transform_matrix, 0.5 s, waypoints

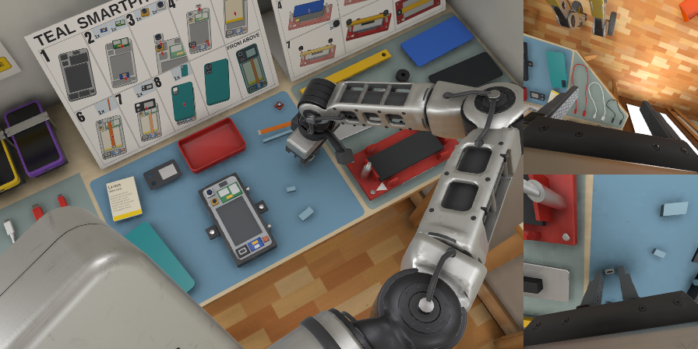R 408 -366 15, 0 0 -100, -28 96 0, 27. L 319 248 288, 0 0 -100, 0 100 0, 110. Base. Camera 72 -38 981, 33 -21 -92, -54 -84 0
right matrix: -0.960 -0.280 -0.003 0.408 -0.280 0.960 0.001 -0.366 0.003 0.002 -1.000 0.015; gripper: 0.027
left matrix: -1.000 0.000 0.000 0.319 0.000 1.000 0.000 0.248 0.000 0.000 -1.000 0.288; gripper: 0.110
base: 0.000 0.000 0.000

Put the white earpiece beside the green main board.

right matrix: -0.960 -0.280 -0.002 0.408 -0.280 0.960 0.001 -0.366 0.002 0.001 -1.000 0.013; gripper: 0.010
